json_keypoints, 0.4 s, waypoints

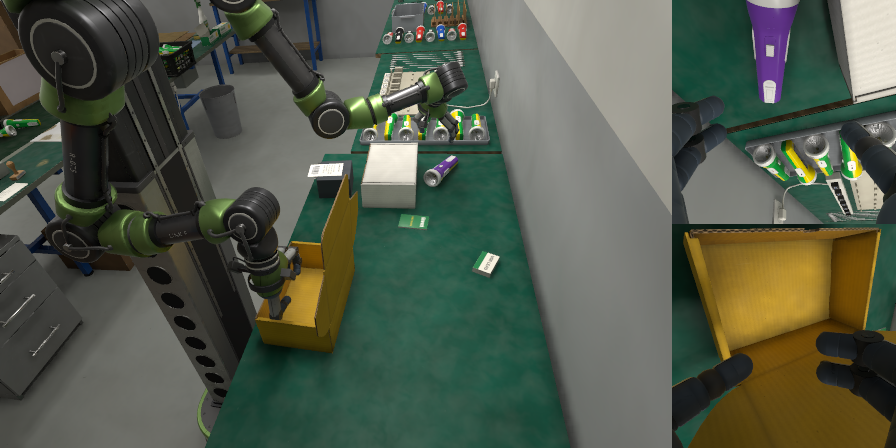R 241 -164 173, 4 51 -86, 1 86 51, 43, tips 0 -30 129, 12 30 131, -12 30 130. L 524 536 161, 16 33 -93, -90 43 0, 89, tips 0 53 145, 12 -53 146, -12 -52 146. Base. Camera 516 -696 796, -22 75 -63, 97 20 -11
{"right": {"points": [236.5, -224.5, 276.3, 240.9, -190.9, 157.0, 241.6, -136.7, 188.8], "thumb": [0.0, -30.3, 129.4], "index": [11.5, 29.7, 130.9], "middle": [-11.5, 29.7, 130.4]}, "left": {"points": [504.6, 495.6, 272.9, 474.5, 559.3, 161.5, 572.7, 512.0, 161.3], "thumb": [0.0, 53.4, 145.0], "index": [11.5, -53.0, 146.5], "middle": [-11.5, -52.4, 146.3]}, "base": [0.0, 0.0, 0.000]}

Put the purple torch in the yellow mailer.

{"right": {"points": [233.8, -225.7, 276.8, 238.3, -192.0, 157.4, 238.9, -137.7, 189.5], "thumb": [0.0, -30.2, 129.5], "index": [11.5, 29.4, 130.8], "middle": [-11.5, 29.4, 130.3]}, "left": {"points": [501.7, 494.3, 274.9, 471.8, 558.1, 163.4, 570.1, 510.8, 163.4], "thumb": [0.0, 53.7, 145.0], "index": [11.5, -52.5, 146.0], "middle": [-11.5, -52.7, 146.2]}, "base": [21.7, 10.5, -0.004]}
